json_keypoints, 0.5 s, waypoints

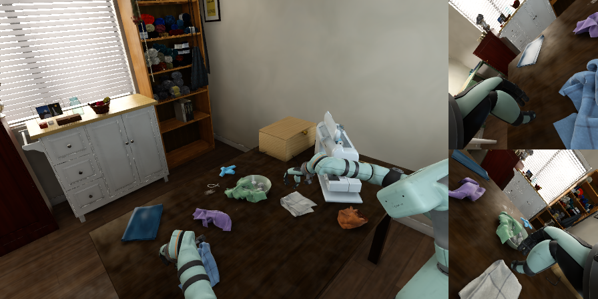R 726 -100 152, 17 3 -98, 97 17 17, 22, tips 13 22 104, 18 57 106, 3 57 105. L 697 498 109, 4 0 -100, -93 -37 -4, 20, tips 13 -23 104, 17 -56 105, 3 -55 105. Base. Camera 84 600 845, 77 -44 -47, -54 -84 -8
{"right": {"points": [705.5, -103.2, 270.3, 705.5, -103.1, 148.5, 746.5, -96.0, 155.8], "thumb": [12.8, 21.9, 104.3], "index": [17.8, 56.9, 105.6], "middle": [3.5, 56.6, 105.0]}, "left": {"points": [692.0, 497.2, 228.9, 678.2, 490.2, 108.2, 715.6, 505.2, 109.8], "thumb": [13.1, -22.5, 104.2], "index": [17.5, -55.6, 105.0], "middle": [3.1, -55.4, 105.4]}, "base": [0.0, 0.0, 0.000]}

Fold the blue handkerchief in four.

{"right": {"points": [705.6, -103.2, 270.3, 705.5, -103.1, 148.4, 746.6, -96.0, 155.7], "thumb": [12.8, 22.1, 104.3], "index": [17.8, 57.4, 105.9], "middle": [3.5, 56.4, 105.0]}, "left": {"points": [689.9, 496.8, 183.5, 675.0, 483.9, 63.4, 705.4, 510.6, 63.6], "thumb": [13.1, -22.6, 104.2], "index": [17.5, -55.5, 105.0], "middle": [3.2, -55.9, 104.6]}, "base": [0.1, -0.1, 0.000]}
